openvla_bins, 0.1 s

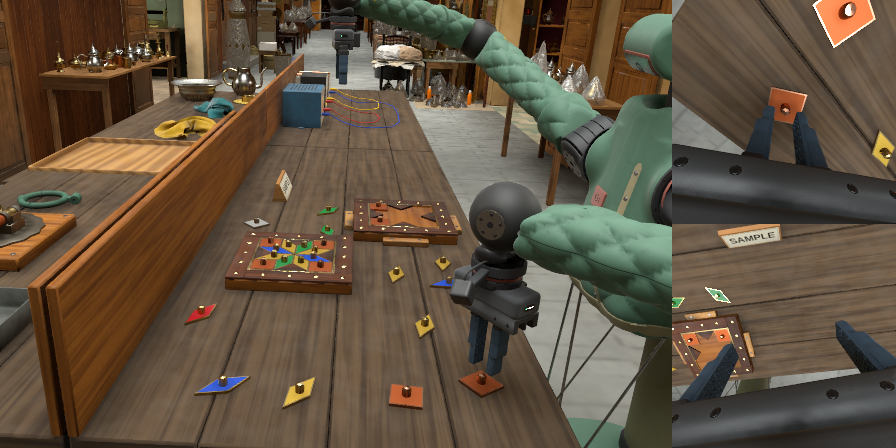R 14 -388 1584, -3 94 35, -7 -35 93, 110. L 205 186 823, -3 94 35, -55 -31 78, 22. Base. Camera 1318, 3 -94 -35

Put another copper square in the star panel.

128 128 128 128 128 128 255 128 128 128 128 128 128 52 128 128 128
